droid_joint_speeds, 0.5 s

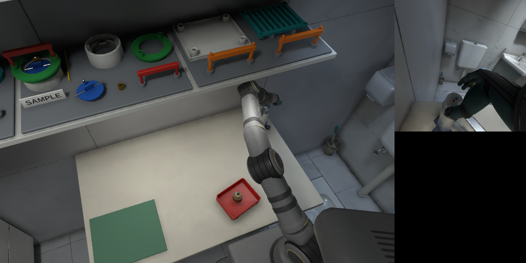R joints -19 55 -51 57 -3 65 116, 627 -181 167, 43 -20 -88, -43 -90 -1, 54, tips 13 6 104, 18 73 105, 3 73 105. Torso joints 507. Base. Camera -10 374 1053, 54 -21 -81, -34 -94 1

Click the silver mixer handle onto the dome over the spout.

[-0.10, -0.02, -0.06, 0.17, -0.04, -0.16, 0.11, 0.33, 0.000, 0.000, 0.000, 0.000, 0.000, 0.000, 0.000, 0.000, 0.000, 0.000, 0.000, 0.000, 0.000]
